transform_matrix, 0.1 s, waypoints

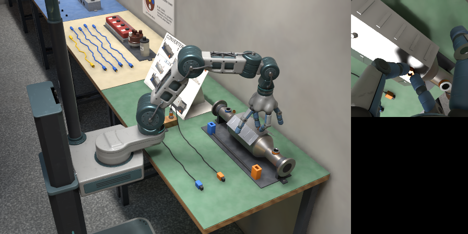R 628 -171 156, -1 0 -100, -8 -100 0, 8, tips 0 -13 157, 97 0 156, 0 14 157, -98 0 156. Base. Camera -210 -1246 1118, 33 75 -57, 92 -40 0
matrix: 0.997 -0.077 -0.005 0.628 -0.077 -0.997 0.001 -0.171 -0.005 -0.001 -1.000 0.156; gripper: 0.008; thumb: 0.000 -0.013 0.157; index: 0.097 0.000 0.156; middle: 0.000 0.014 0.157; ring: -0.098 0.000 0.156
base: 0.000 0.000 0.000

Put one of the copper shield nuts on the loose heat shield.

matrix: 0.712 -0.701 -0.024 0.629 -0.701 -0.713 0.023 -0.171 -0.033 0.000 -0.999 0.155; gripper: 0.000; thumb: 0.000 -0.006 0.153; middle: 0.000 0.002 0.151; ring: -0.099 0.000 0.155
